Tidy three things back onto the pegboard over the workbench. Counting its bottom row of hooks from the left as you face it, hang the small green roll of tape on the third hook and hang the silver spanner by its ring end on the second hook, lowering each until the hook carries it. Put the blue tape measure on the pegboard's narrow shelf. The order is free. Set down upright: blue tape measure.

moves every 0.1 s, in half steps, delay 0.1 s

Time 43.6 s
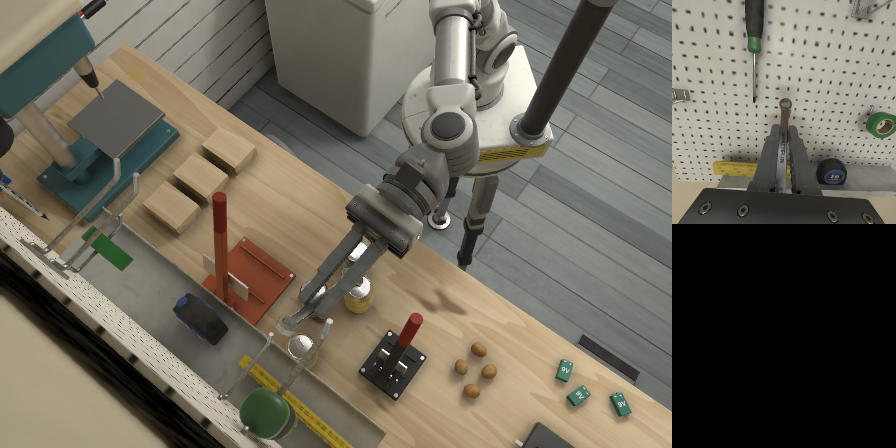C566 R495652290435510424424500565012e550658422

R485514495
R492516494
R495516494
R495514494497500503500
R496514496496500504500
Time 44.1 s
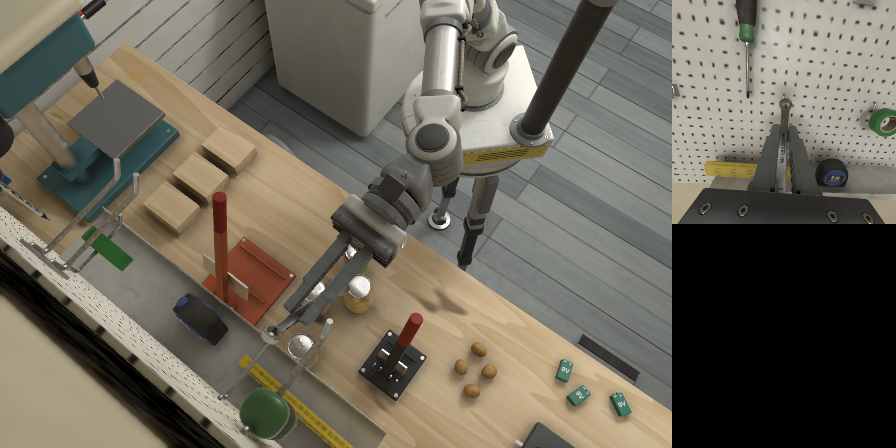C566 R493655289435509424424500565012e548659421

R496512496494500505500
R497512494494500505500
R496510496494500505500
R497510494493500504500
R495508494490500510500
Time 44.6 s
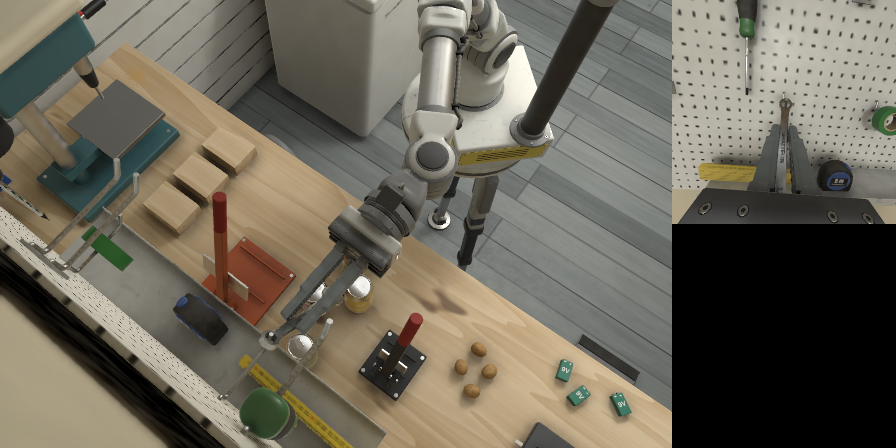C566 R492658288435503424424500565012e548659420

R493510493484500515500
R490514490479500519500
R488514487474500522500
R488510484471500524500
R487508483469500526500
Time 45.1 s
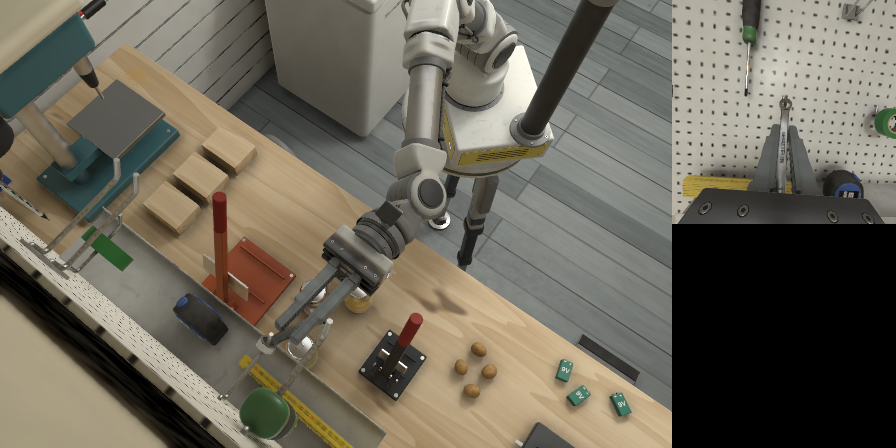C566 R489661285436478426424499565012e542665416

R488506484469500526500
R488504484469500526500
R489504485471500524500
R491504487475500523500
R495504491479500519500
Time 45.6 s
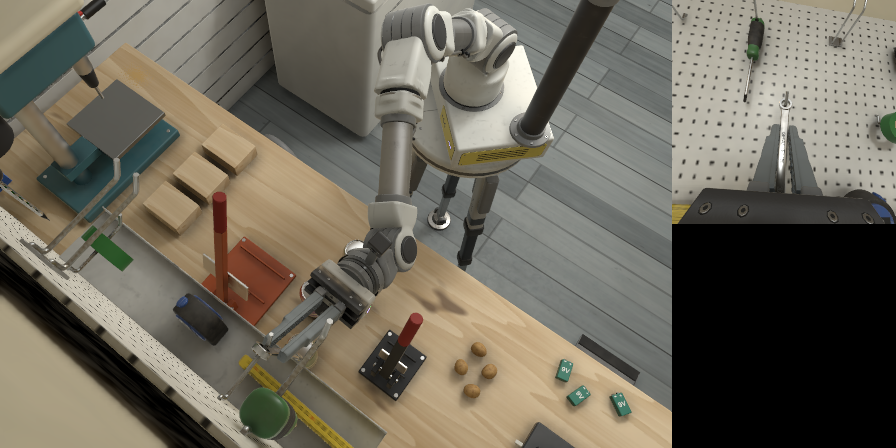C566 R486663281444448435424500565012e533679405

R496504496484500515500
R497504497490500510500
R499504499494500505500
R499504499
R499504499499500501500
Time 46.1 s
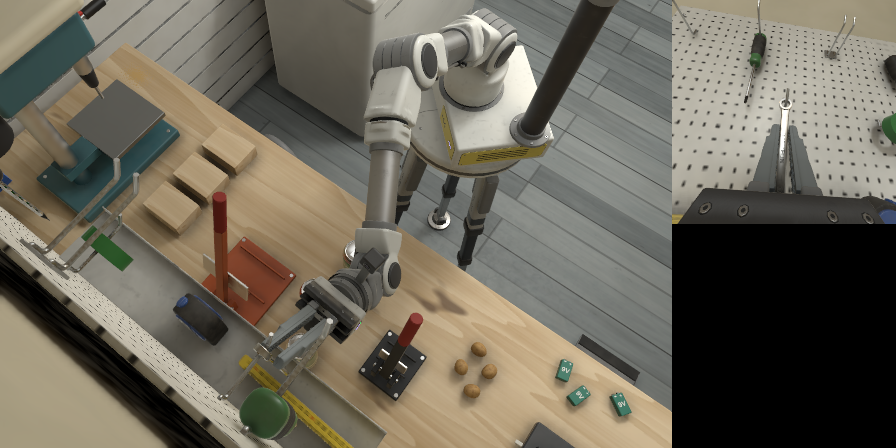C566 R485664280449438440424500565012e532685400

R500504500499500501500
R500502500
hold
hold
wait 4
R501502499500500500524
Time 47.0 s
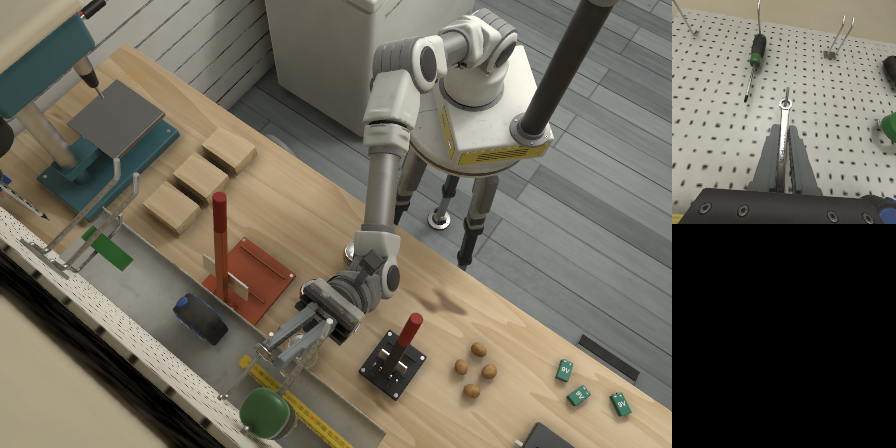C566 R485664280449437441424500565012e532686400

hold
hold
hold
R504502507
R515504519
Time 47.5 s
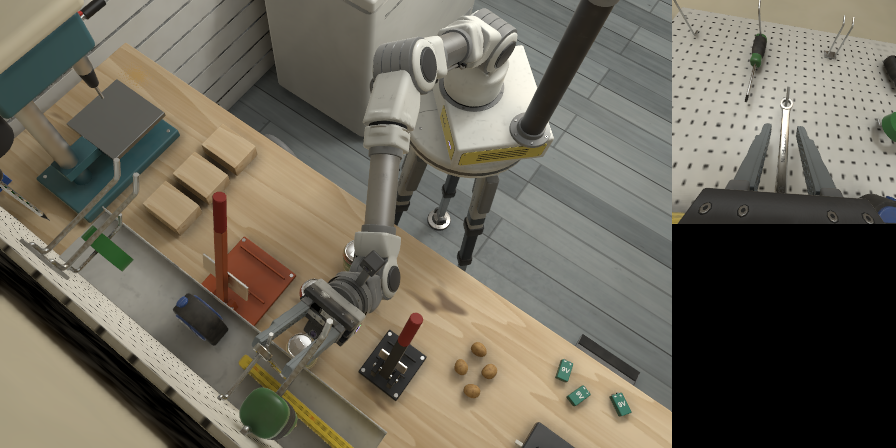C566 R486665280449437441424500565036e532685400

R528506539
R540508555
R549514564500500500517
R555516571
R554516570500500500530
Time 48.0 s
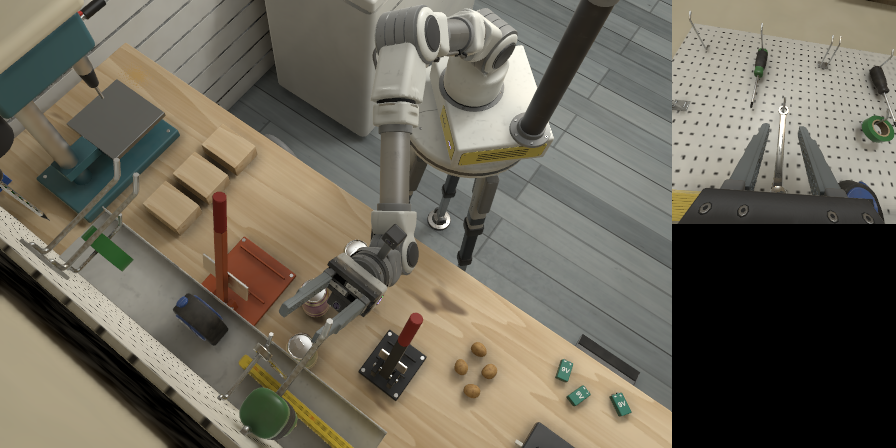C566 R496668294449438441424500565053e533674410

R550514563
R539512551500500500513e520470525
R528510536
R516506523
hold
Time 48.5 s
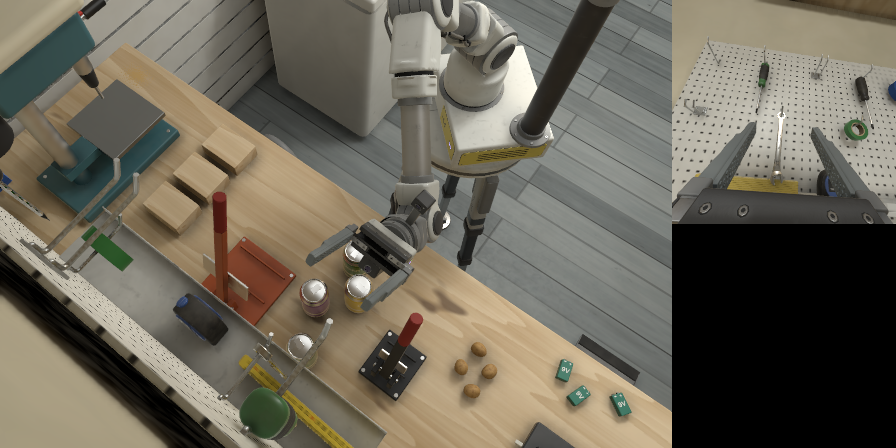C566 R505671305449438440424499565080e537667417

hold
hold
hold
hold
hold
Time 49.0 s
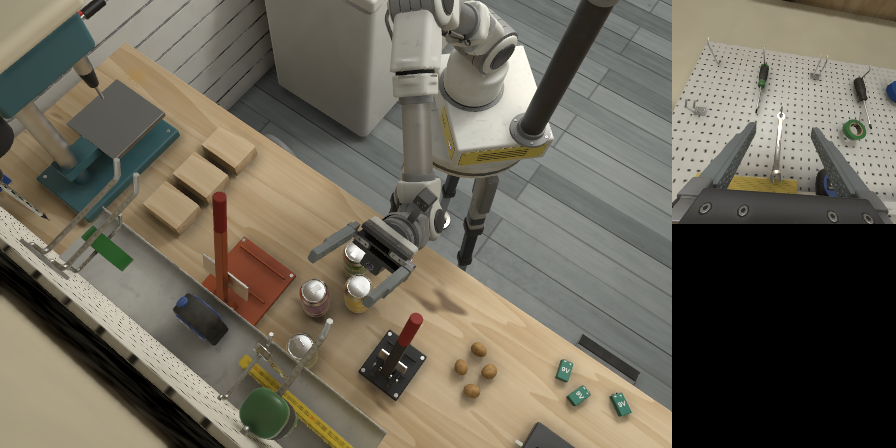C566 R505671305449438440424499565080e537667417

hold
hold
hold
hold
hold
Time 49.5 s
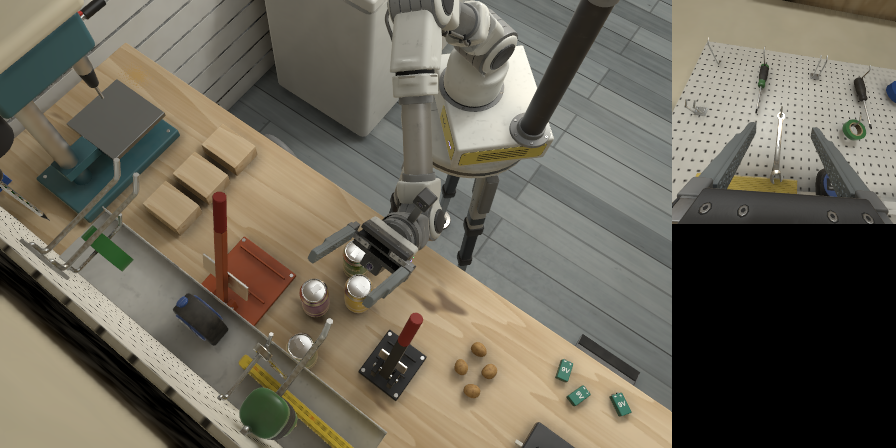C566 R505671305449438440424499565080e537667417

done
